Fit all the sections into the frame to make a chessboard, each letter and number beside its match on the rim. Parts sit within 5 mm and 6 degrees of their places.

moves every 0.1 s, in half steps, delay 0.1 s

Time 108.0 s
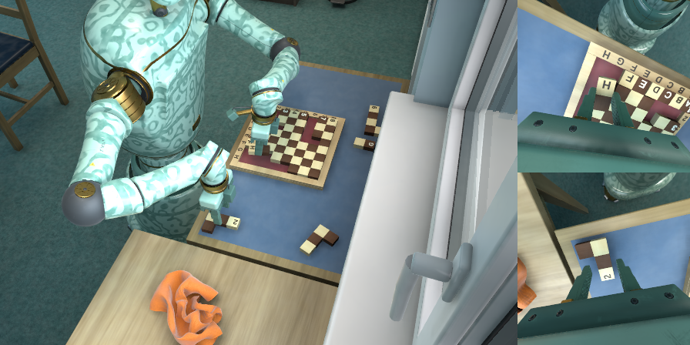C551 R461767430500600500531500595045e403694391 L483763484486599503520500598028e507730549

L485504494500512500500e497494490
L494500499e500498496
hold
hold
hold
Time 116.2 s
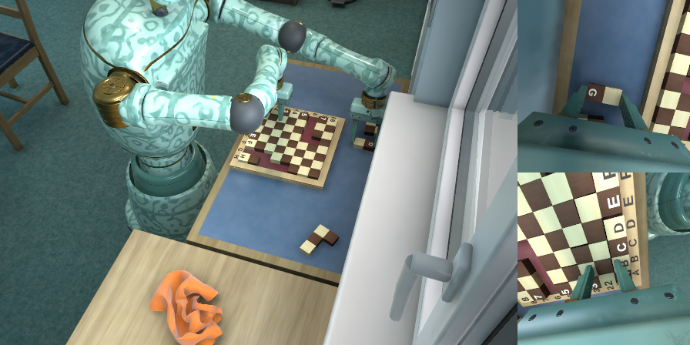C551 R497769522500600499406500533036e481697454 L564773495490596474406500535058e514718555

R501492494 L500492500500500500490
R504478481500502500500 L500478500500500500490
R507472459500504500500 L498464500
R511478436500506500500 L498454500
R518486411500508500509 L492458501500506500500
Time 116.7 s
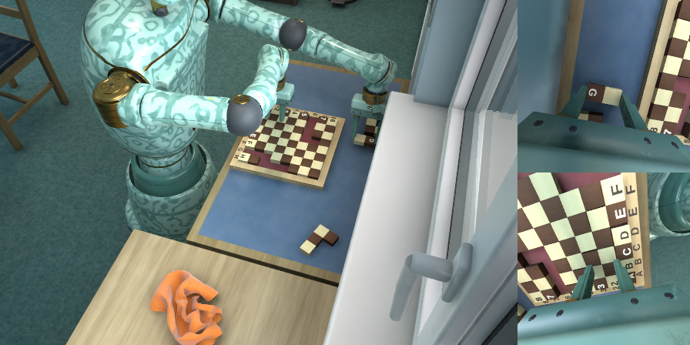C551 R498765515499600499406500535036e480695449 L564768495490596474406500535058e514717556

R523490389498510500500 L482468500500516500500
R525492374498512500500 L465478496498534500500
R525492372500512500500 L445484494498554502500
R525492372500512500500 L425490495498572502500
R525494372498512500500 L405492495498592504500
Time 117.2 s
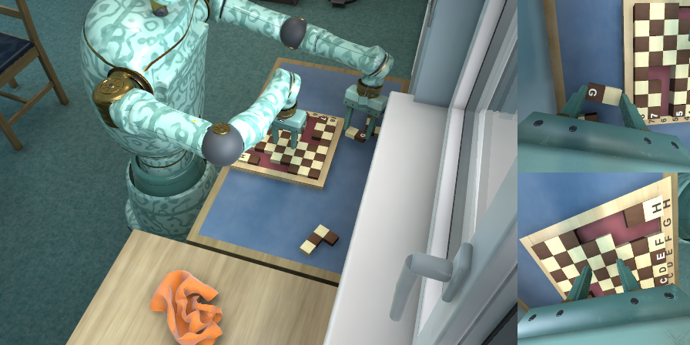C551 R505763484499600500410499544045e469693426 L555761494482596477422500562058e515717558

R525498374498512500500 L397492496498602504500
R525500372500512500500 L393492497500606504500
R527502370500512500500 L395492496500608504500e496490482
R527502370498512500500 L397494496501608506500e502472482
R527504372498512498500 L401496498503608506500e501462478
